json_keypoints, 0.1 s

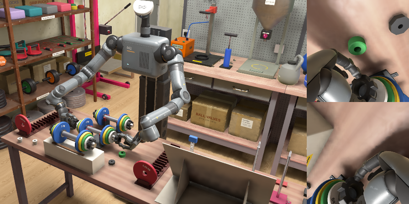R 592 -134 78, -2 100 -1, 21 0 -98, 24, tips 18 18 124, 26 71 125, 6 45 63, -14 43 56. L 583 184 81, 3 -100 1, 24 2 97, 23, tips 16 -19 123, 26 -71 125, 6 -45 63, -14 -43 56. Base. Camera 1702 997 972, -79 -44 -43, -50 86 5
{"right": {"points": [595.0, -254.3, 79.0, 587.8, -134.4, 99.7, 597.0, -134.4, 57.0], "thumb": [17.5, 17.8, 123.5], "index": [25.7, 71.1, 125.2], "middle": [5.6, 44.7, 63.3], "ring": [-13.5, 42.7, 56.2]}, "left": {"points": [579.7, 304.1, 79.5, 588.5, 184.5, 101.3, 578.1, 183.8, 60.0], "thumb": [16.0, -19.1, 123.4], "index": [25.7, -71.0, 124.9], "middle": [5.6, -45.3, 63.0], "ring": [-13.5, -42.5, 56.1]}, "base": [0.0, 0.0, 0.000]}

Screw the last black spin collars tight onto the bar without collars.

{"right": {"points": [594.9, -247.2, 78.8, 589.4, -127.3, 92.1, 595.4, -127.3, 64.3], "thumb": [18.6, 27.0, 122.4], "index": [24.7, 62.9, 123.7], "ring": [-13.4, 42.7, 56.1]}, "left": {"points": [579.3, 297.0, 79.1, 586.3, 177.3, 93.7, 579.6, 176.9, 66.9], "thumb": [21.0, -38.1, 119.4], "index": [23.7, -53.0, 120.0], "ring": [-13.4, -42.6, 56.0]}, "base": [0.0, 0.0, -0.001]}
